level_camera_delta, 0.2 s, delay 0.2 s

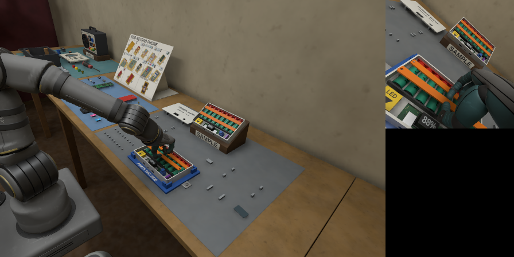R -71 470 589, -8 99 8, 78 1 63, 3, tips 14 27 90, 16 47 92, 5 38 54. Base. Camera 508, 3 52 86, 100 -6 0

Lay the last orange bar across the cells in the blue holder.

R499505501500500500497t501504499i500496498m500500500 B500500500
